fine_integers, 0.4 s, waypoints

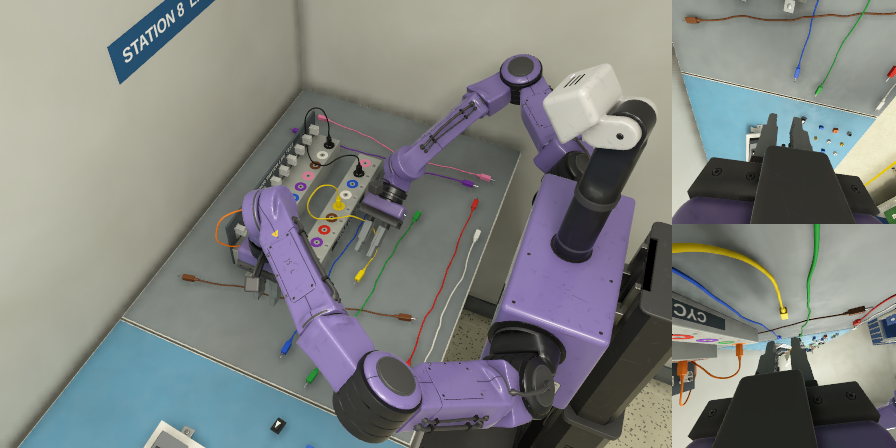R 440 -49 71, 10 80 -60, -99 10 -3, 21. L 519 238 232, 7 11 -99, -100 -2 -7, 21. Base. Camera 149 740 1149, 27 -59 -76, -91 -42 0
43977,-4851,7056,-15666,17118,7528,2076,51892,23815,23191,-21533,21072,412,2076,0,0,0

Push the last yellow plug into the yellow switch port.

43650,-2639,1693,-15267,17213,7858,2076,51874,23835,23189,-21534,21072,413,2076,-6,0,2
